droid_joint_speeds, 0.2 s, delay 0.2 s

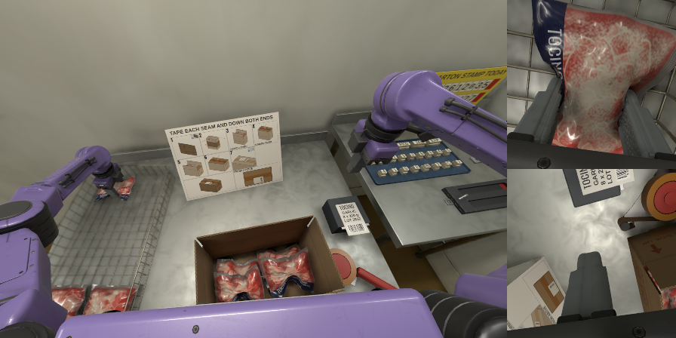R joints 106 75 90 124 -34 -125 3, 400 -290 327, 0 0 -100, -100 0 0, 0. L joints 71 46 78 39 -69 -73 -76, 577 543 22, 2 18 -98, 100 -6 1, 55. Torso joints 826. Base. Head -4 54. Camera 119 -8 733, 59 -4 -81, -7 -100 0

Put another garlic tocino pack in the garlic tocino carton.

[0.00, 0.00, 0.00, 0.01, 0.00, 0.00, 0.01, 1.00, 0.02, 0.05, 0.00, 0.10, 0.10, -0.03, 0.02, 0.51, 0.000, 0.000, 0.000, 0.00, 0.00, 0.00]
